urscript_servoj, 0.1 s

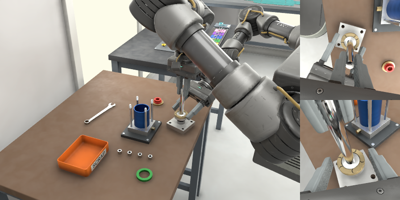R joints 93 32 -119 126 -3 -20 -95, 449 15 66, 22 83 -50, 97 -26 0, 66. L joints 123 3 -109 106 -64 27 104, 450 20 153, 0 0 -100, 100 0 0, 15. Torso joints 639. Base. Camera -3 776 658, 53 -67 -53, -78 -62 0
servoj([1.6198, 0.5621, -2.0825, 2.2026, -0.0521, -0.3517, -1.6577]) # right
rq_move(103) # right
servoj([2.1527, 0.0503, -1.8988, 1.8484, -1.1207, 0.4783, 1.8164]) # left
rq_move(221) # left
set_torso([0.639])
set_base([0.000, 0.000, 0.0000])

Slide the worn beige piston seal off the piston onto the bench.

rq_move(177) # right
servoj([2.1538, 0.0503, -1.8982, 1.8487, -1.1213, 0.4792, 1.8167]) # left
rq_move(255) # left
set_base([0.000, 0.000, 0.0001])
